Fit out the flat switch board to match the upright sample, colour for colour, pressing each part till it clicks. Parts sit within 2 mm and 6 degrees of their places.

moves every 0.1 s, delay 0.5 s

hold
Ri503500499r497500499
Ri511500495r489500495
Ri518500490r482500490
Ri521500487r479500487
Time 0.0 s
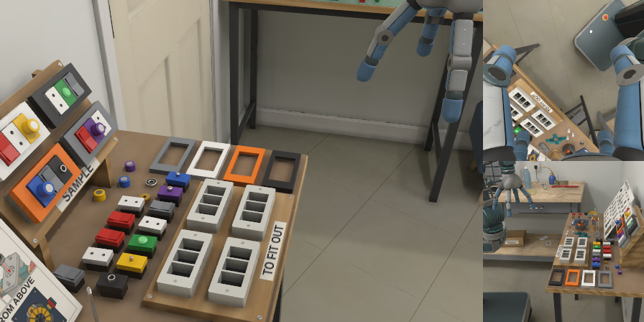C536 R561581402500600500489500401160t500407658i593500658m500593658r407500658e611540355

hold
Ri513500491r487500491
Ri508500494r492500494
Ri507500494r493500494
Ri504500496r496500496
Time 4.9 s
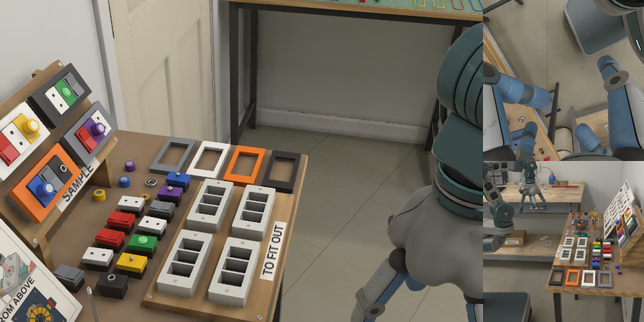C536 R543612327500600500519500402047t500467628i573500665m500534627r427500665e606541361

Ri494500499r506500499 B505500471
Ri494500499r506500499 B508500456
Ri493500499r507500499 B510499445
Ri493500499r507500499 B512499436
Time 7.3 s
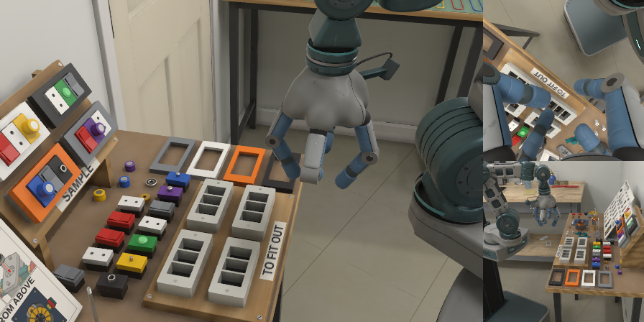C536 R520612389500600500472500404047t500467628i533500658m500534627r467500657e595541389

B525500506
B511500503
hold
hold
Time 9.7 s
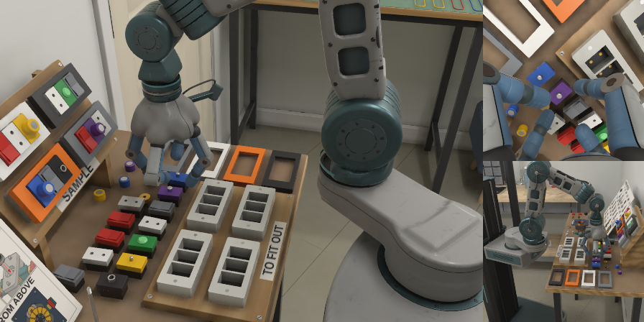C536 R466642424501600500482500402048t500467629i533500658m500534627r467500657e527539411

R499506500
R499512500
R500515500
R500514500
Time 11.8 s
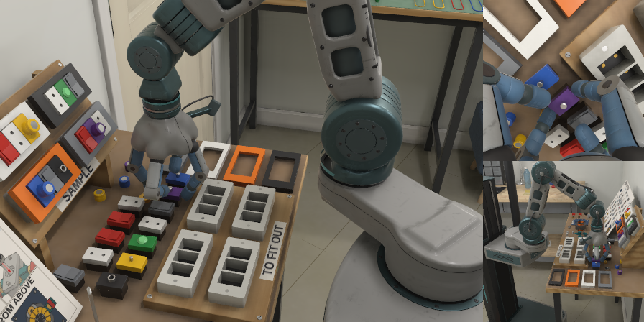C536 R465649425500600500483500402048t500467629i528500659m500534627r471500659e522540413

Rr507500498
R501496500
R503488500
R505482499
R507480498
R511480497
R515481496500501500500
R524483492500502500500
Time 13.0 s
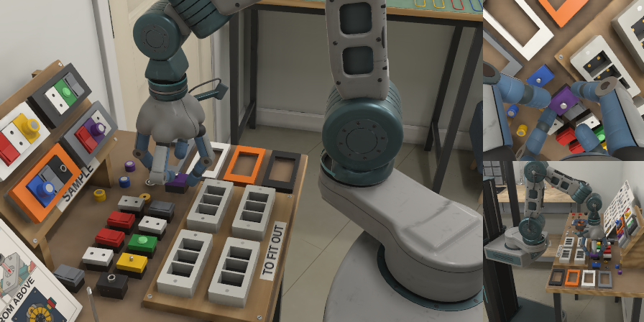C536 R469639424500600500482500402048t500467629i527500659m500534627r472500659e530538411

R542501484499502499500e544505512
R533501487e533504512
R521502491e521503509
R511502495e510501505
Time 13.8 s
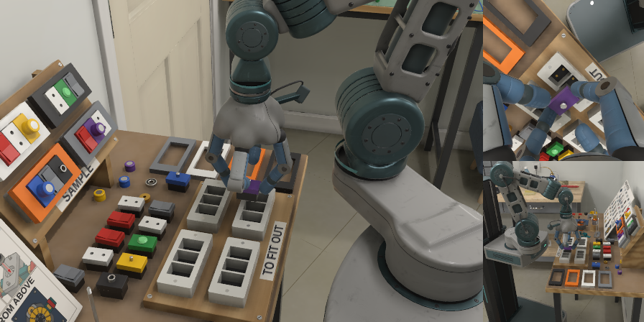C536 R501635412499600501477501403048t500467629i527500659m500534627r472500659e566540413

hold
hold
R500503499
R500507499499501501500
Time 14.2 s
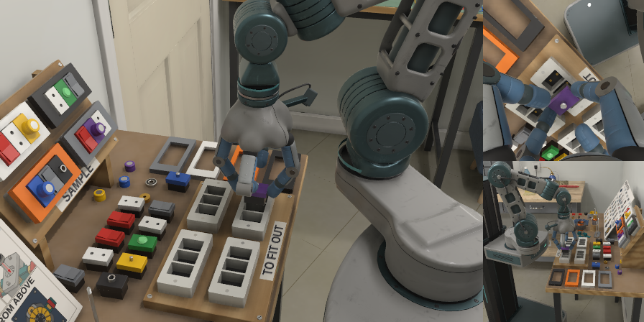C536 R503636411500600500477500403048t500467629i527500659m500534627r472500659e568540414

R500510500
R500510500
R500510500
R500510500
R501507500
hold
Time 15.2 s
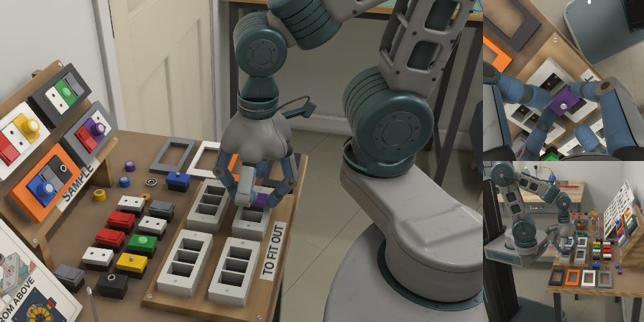C536 R503641411499600499476499403048t500467629i527500659m500534627r472500659e565539415

Rr497500500
Rr497500500
Ri503500500
Rr499500499
Ri503500499r498500499
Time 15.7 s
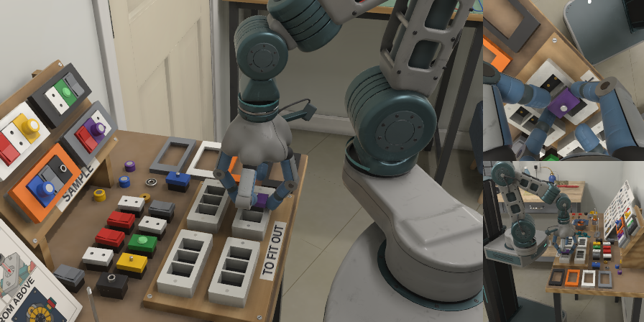C536 R503642411499600499476499403048t500467629i527500659m500534627r472500659e564539415

Ri503500499r497500499
Rr499500499
Ri500500499
hold
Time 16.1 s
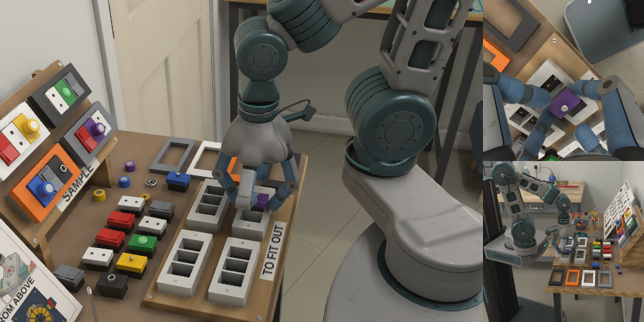C536 R503642411499600499476499403048t500467629i531500659m500534627r469500659e564539415

hold
R500488500e506499504
R502478500e513500506
R511481498500499500500e520501506
R519491495e522502506
R518497495501499499500
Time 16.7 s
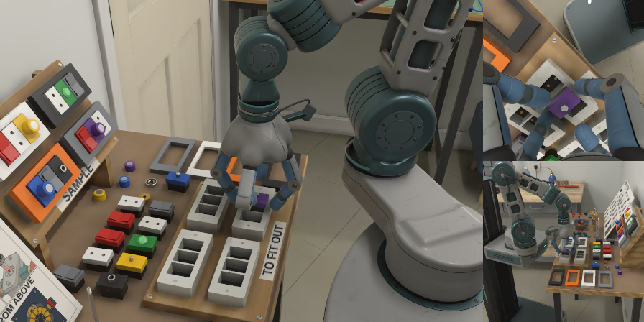C536 R503642411499600499476499403048t500467629i533500658m500534627r468500658e564539415

R513501497
R505508499
R501513499
R500515500r499500500
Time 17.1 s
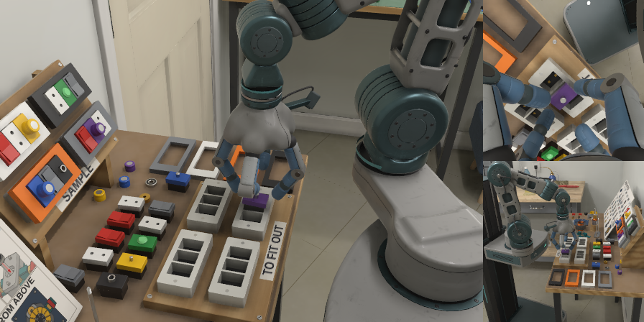C536 R504636411499600499477499403048t500467629i533500658m500534627r468500658e569539417

R500515500r498500501
Rr496500502
R502508500r495500503e492497499
Rr497500503e493497498
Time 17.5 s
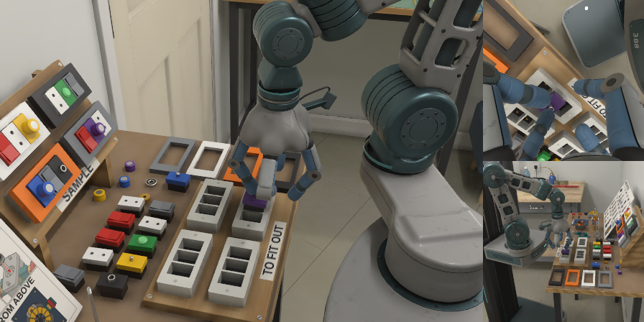C536 R510636409500600501478500403048t500467629i533500658m500534627r468500657e574539419

Rr498500503
Rr499500503
R503504499r500500503
R503497499r500500503
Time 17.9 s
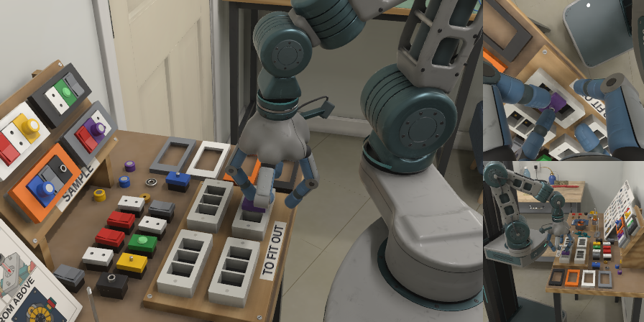C536 R509640409498600501477500403048t500467629i533500658m500534627r469500655e572539419

R499494502r500500503
R490494507r499500502
R477496514r498500500
R464498522500501500500r498500499
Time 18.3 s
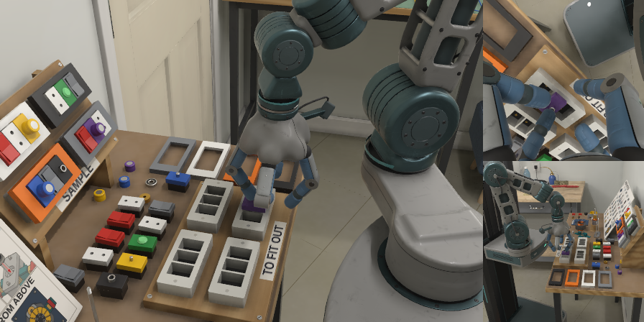C536 R509640409497600501477500403048t500467629i533500658m500534627r470500655e572538419

R456499527500502500500e457500500
R452500530500503500500r500500499
R452501531
R449500531501502501500
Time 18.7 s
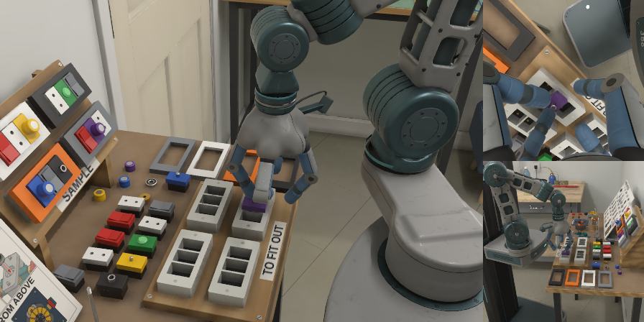C536 R508637410500600500478500403048t500467629i533500658m500534627r469500659e571538418

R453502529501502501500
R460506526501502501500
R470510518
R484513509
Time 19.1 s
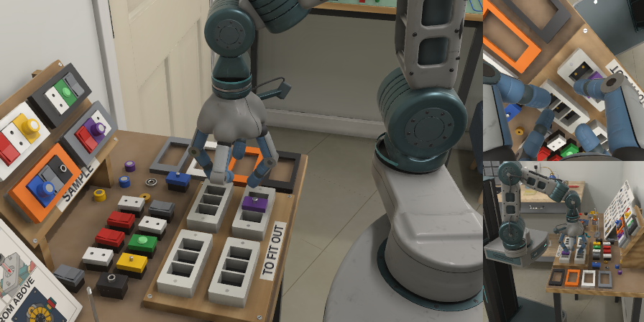C536 R491637421501600500475500403048t500467629i533500658m500534627r467500658e554538418

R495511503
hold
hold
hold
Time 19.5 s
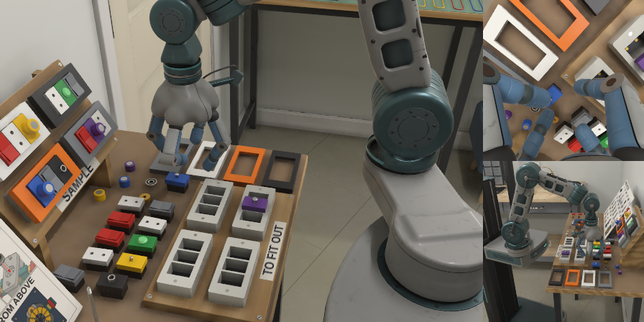C536 R472638433501600499473500404048t500467629i533500658m500534627r468500658e536542421

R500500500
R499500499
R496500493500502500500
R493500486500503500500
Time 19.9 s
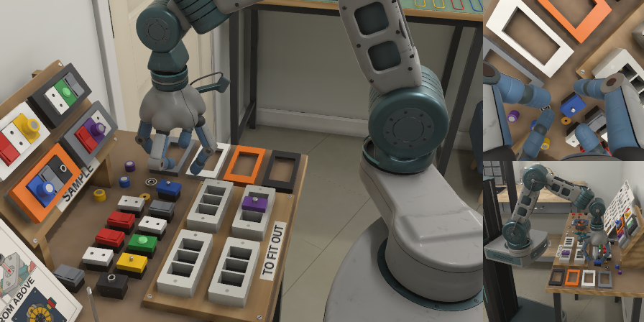C536 R468642435501600500473500404048t500467629i533500658m500534627r468500658e530544422

R491500483500504500500
R492500485500503500500
R495500492
hold
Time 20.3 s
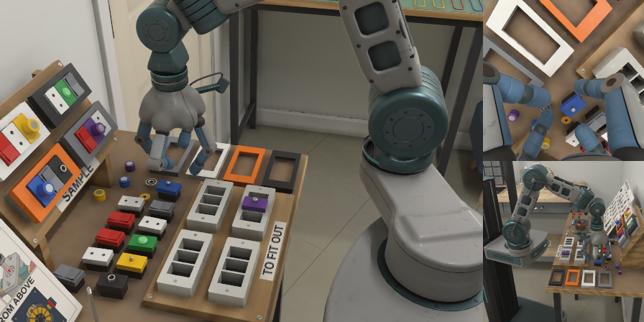C536 R468642435500600500472500404048t500467629i533500658m500534627r468500658e531544422

R500500500
hold
hold
R500507500
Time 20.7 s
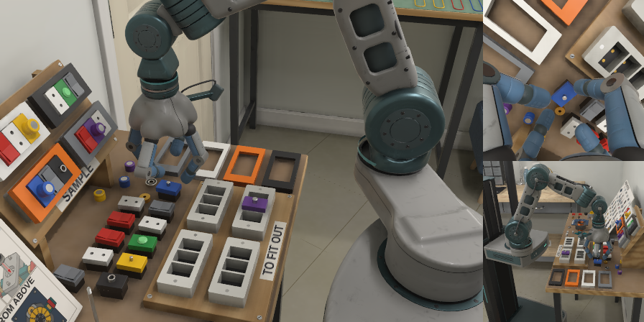C536 R464642429500600500468501405048t500467629i533500658m500534627r468500658e528544420

R500513500
R500515500
R500513500
R500509500
hold
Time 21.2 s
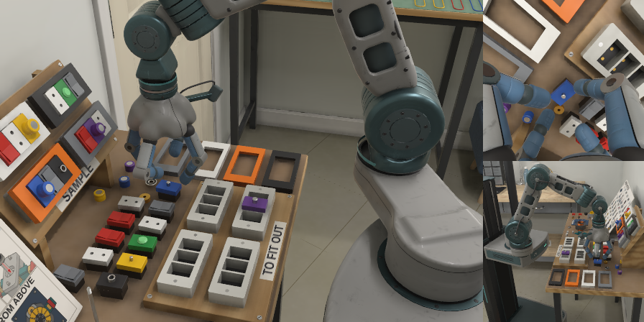C536 R464643429500600500468500405048t500467629i533500658m500534627r468500658e528544420

hold
hold
hold
hold
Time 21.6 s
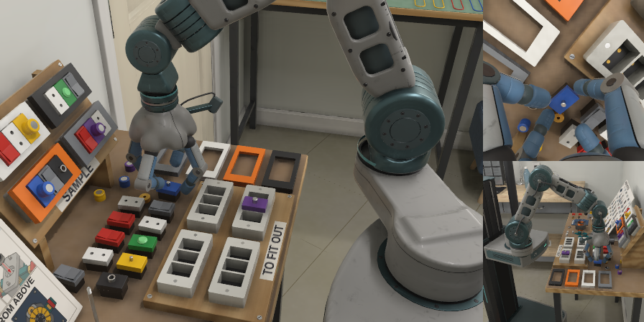C536 R464649429500600500468500405048t500467629i533500658m500534627r468500658e525546420

R499500500
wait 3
Ri497500501r503500501
hold
hold
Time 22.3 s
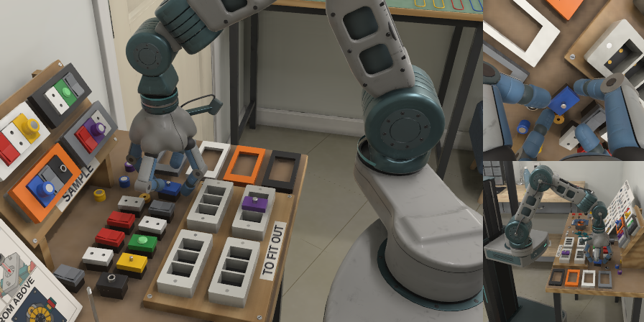C536 R464649429500600500468500405048t500467629i533500658m500534627r468500658e525546420

Ri497500500r503500500
Ri496500500r504500500
Rr504500499
Ri496500500r504500499
Ri495500499r505500499
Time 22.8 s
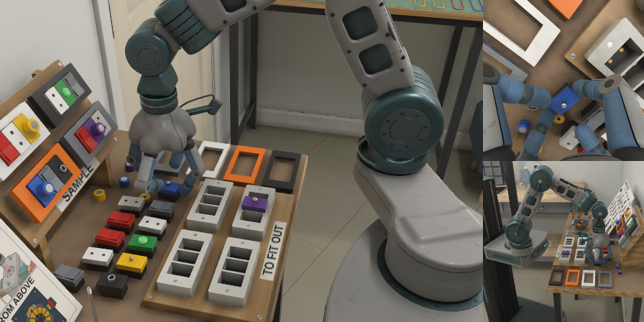C536 R464649429500600500468500405048t500467629i530500658m500534627r470500659e525546420

Ri494500499
Ri493500498r505500499
Rr506500498
Rr507500498
R500500500
R500495500
R500487500
R502476495
R507466487500499500500
R513468474500498500500
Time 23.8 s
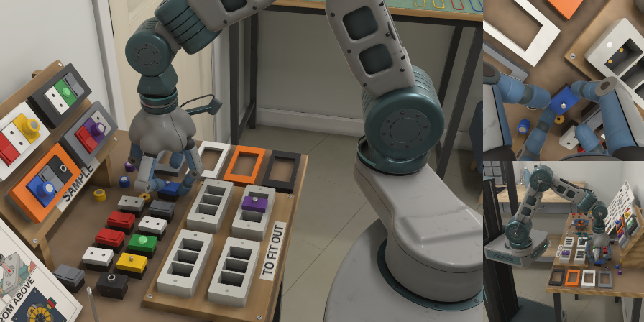C536 R464649429500600500468500405048t500467629i527500659m500534627r472500659e525546420

R520481461500498500500
R524493453500497499500
R526498449500497499500
R526500449499497499500
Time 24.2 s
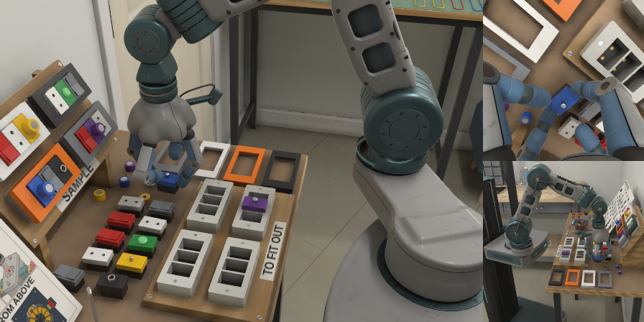C536 R464642427500600500468500405048t500467629i528500659m500534627r472500659e527544420

R526500449499497500500
R526500449499497499500
R526500449500497499500
R525501452500497499500
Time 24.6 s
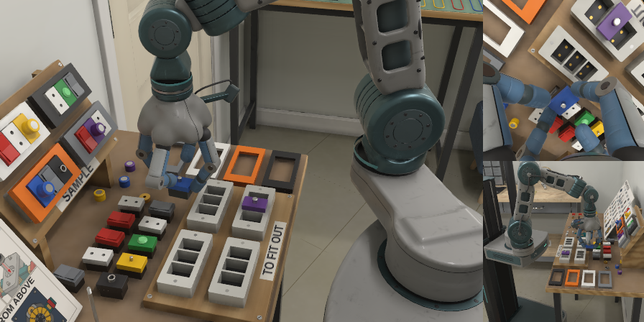C536 R473634411500600501471501404048t500467629i528500659m500534627r472500659e538540415

R522501457
R517501467499499499500
R511502477
R507502487
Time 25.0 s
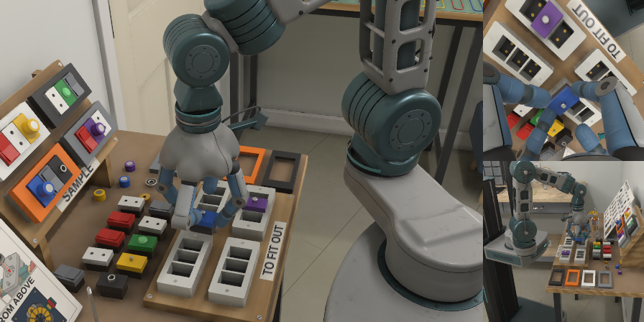C536 R484634390500600501475501403048t500467629i528500659m500534627r472500659e545538412

hold
hold
hold
R500504500499500500500
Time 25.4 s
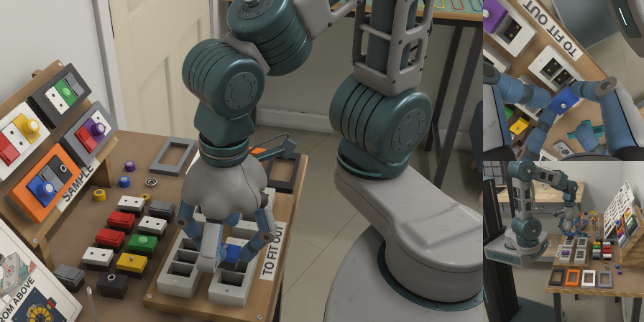C536 R492635374500600501478501403048t500467629i528500659m500534627r472500659e545538411

R500508500
R500510500
R499510500
R500511500e499502495
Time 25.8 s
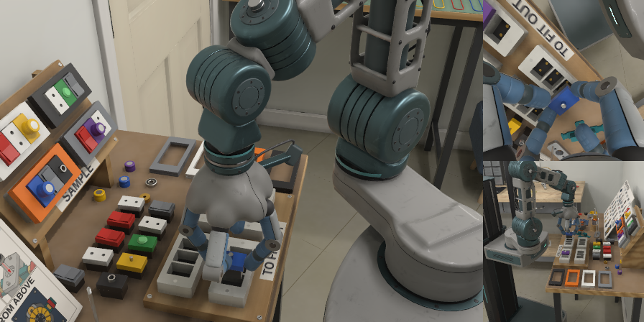C536 R493635371500600501478501403048t500467629i528500659m500534627r472500659e544538410

R500511500
R501507501
hold
hold
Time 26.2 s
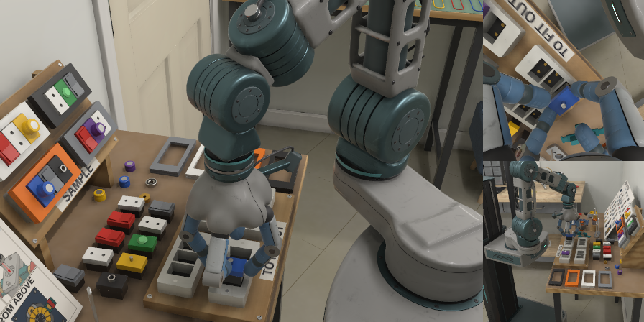C536 R493638371500600500478500403048t500467629i528500659m500534627r472500659e544538410

R500500500
hold
Ri503500500r497500500
hold
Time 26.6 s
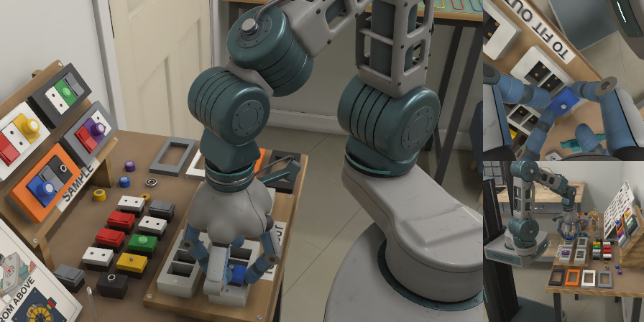C536 R493642371500600500478500403048t500467629i527500659m500534627r473500659e542538408

hold
Ri503500500r497500500
hold
Ri503500499r497500499
Ri503500499r497500499
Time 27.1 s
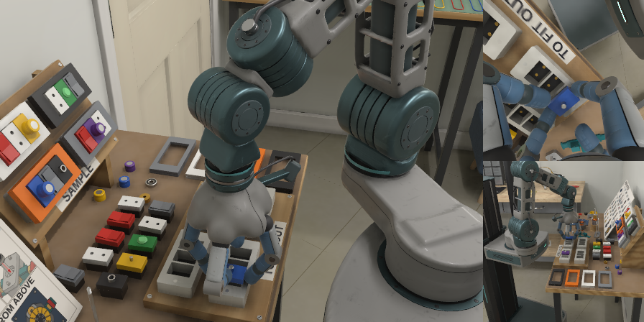C536 R493642371500600500478500403048t500467629i529500659m500534627r472500659e543538408

Ri502500499
Ri500500499r500500499
hold
hold
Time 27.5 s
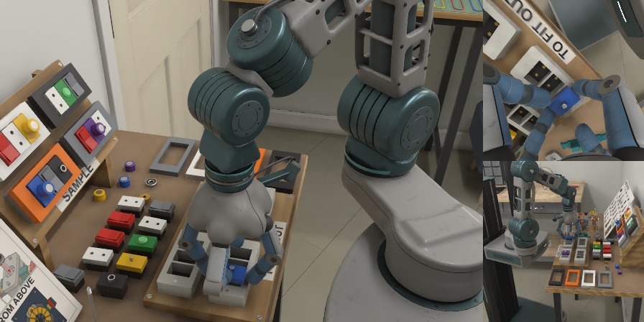C536 R493642371500600500478500403048t500467629i532500659m500534627r468500659e542538408

R500491500
R502482500
R512483497
R521492495
R520498495
R514501497
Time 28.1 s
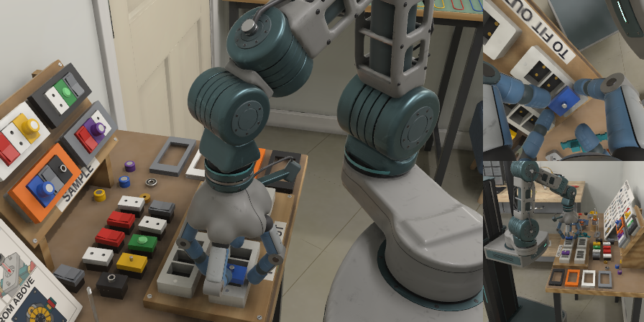C536 R493642371500600500478500403048t500467629i533500658m500534627r467500658e542538408

R506506498
R502510500
R500512500
R500514501
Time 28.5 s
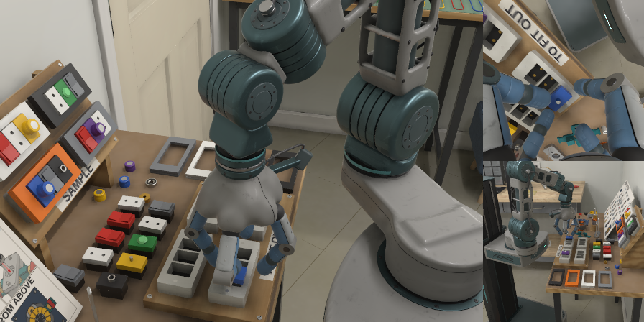C536 R498636370500600500478500403048t500467629i533500658m500534627r467500658e547538411

R501513501r498500502
R502509500r498500503
Rr500500503
Rr501500503
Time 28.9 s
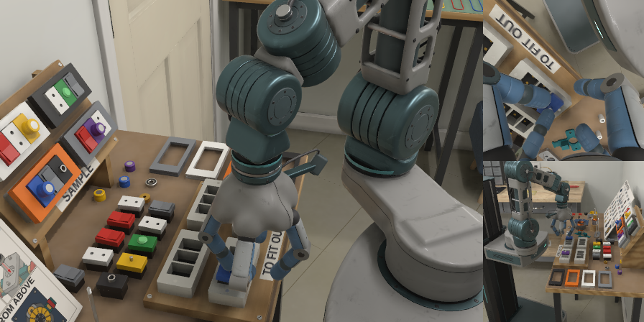C536 R501638369499600500477500403048t500467629i533500658m500534627r468500657e548537412

Rr502500502
R503504500r502500502
R503497499r501500503
R497493500r501500503
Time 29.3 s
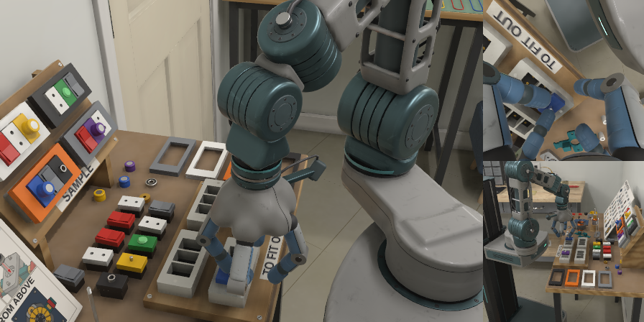C536 R500639370498600500477499403048t500467629i533500658m500534627r469500655e548537411

R487494501r500500502
R473497502498499499500r499500500
R459499503494499501500r498500498
R449500504491499502500
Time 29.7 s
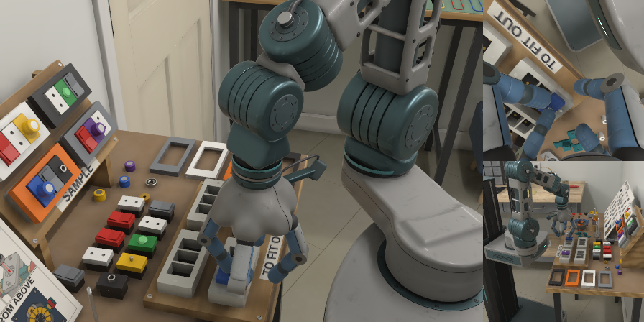C536 R501639370498600500477500403048t500467629i533500658m500534627r469500657e548538411

R444500505491499502500
R442501505491499503500
R442501505490499503500
R447504506490499503500
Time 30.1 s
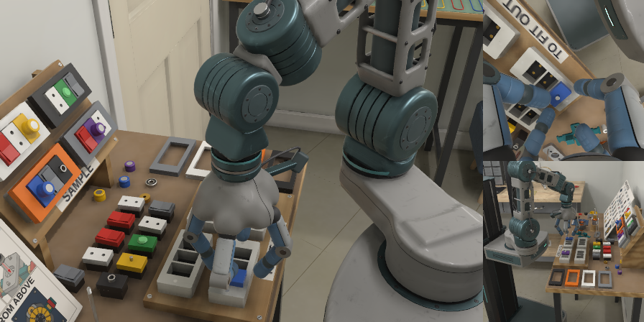C536 R493637370500600498478498402048t500467629i533500658m500534627r469500659e545538410

R453509506492499503500
R464512505494500502500
R477512503497500501500
R488508502
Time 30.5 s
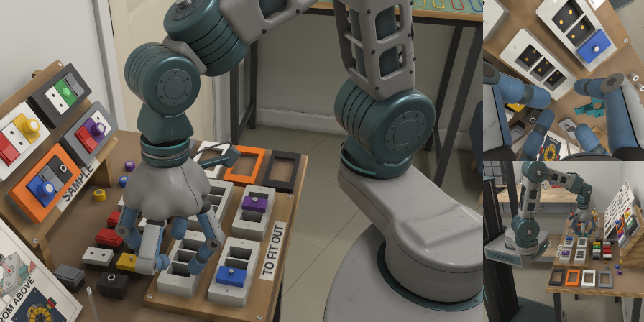C536 R470637371498599485480485403048t500467629i533500658m500534627r468500657e533540407

R496504501
hold
hold
hold
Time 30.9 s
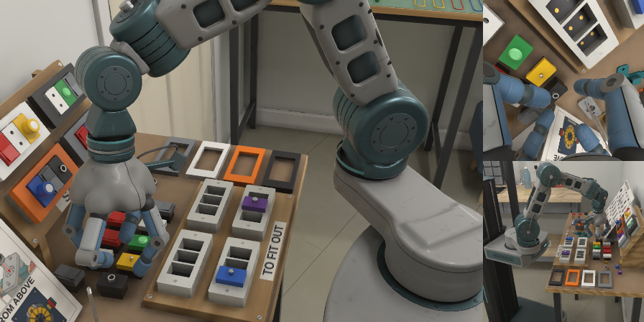C536 R452641373496597475482474405048t500467629i533500658m500534627r468500657e517545407

hold
R500506500
R499513499
R499516499e496507500
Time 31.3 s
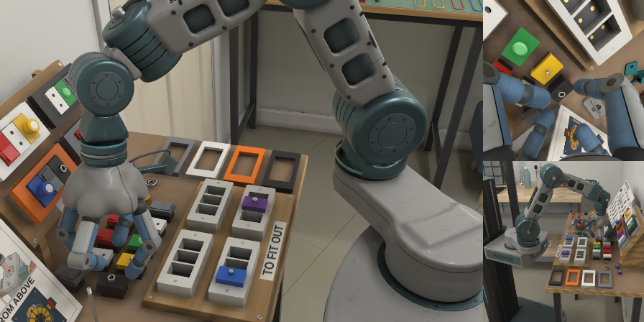C536 R450643374495597475482474405048t500467629i533500658m500534627r468500657e514547407

R500514500
R501508501
hold
hold
hold
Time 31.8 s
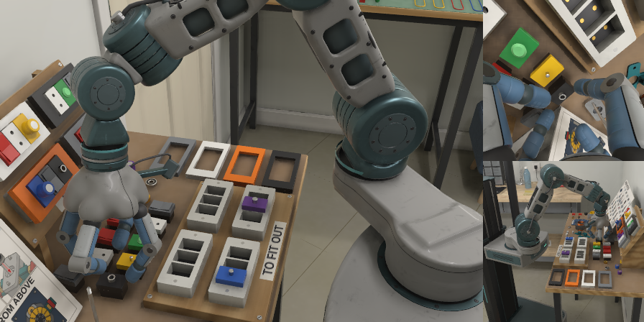C536 R450645374495597475482474405048t500467629i533500658m500534627r468500657e513547407

R500500500i497500501r503500501
hold
hold
Ri497500500r503500501
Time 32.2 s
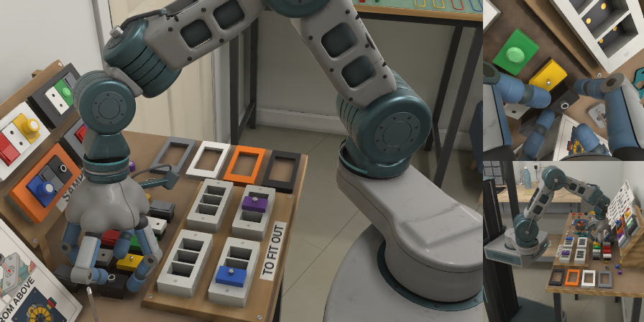C536 R450649374495597475482474405048t500467629i533500658m500534627r468500657e512549407

Ri496500500r503500500
Ri496500500r504500500
Ri496500500r505500499
Ri495500499
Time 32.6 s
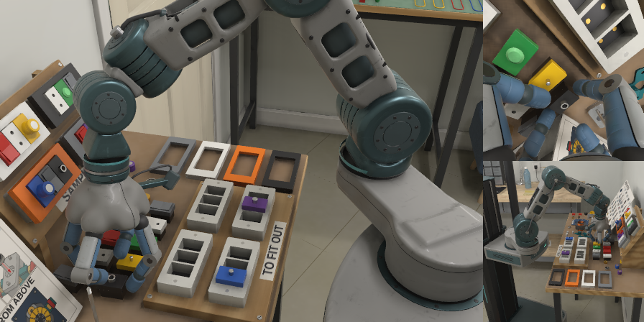C536 R450649374495597475482474405048t500467629i531500659m500534627r470500658e512549407

Ri494500498r506500498
Ri493500498r506500498
Rr507500498
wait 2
R502493500
R504485499
R506480498
R509480498
R512481498500501500500
